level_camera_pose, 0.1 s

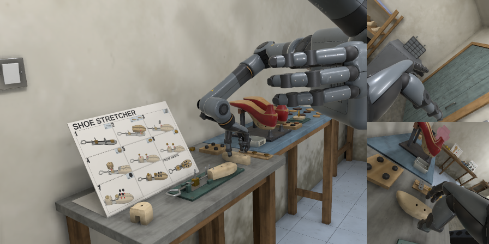R 185 417 1298, 2 100 0, 79 -2 62, 62, tips 17 9 124, 27 87 125, 6 89 124, -13 40 66. L 144 36 474, -89 5 45, 45 -1 89, 96, tips 17 13 122, 29 -106 123, 6 -107 125, -18 -107 121. Base. Camera 465, -1 22 98, 100 6 0
R546604574502600500579498562062t500500500i500500500m500500500r500500500 L536509369411505545545499589096t500500500i500500500m500500500r500500500 B500500500

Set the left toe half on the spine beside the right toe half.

R546609574502600500578498562048t500506500i499494500m500489500r500500499
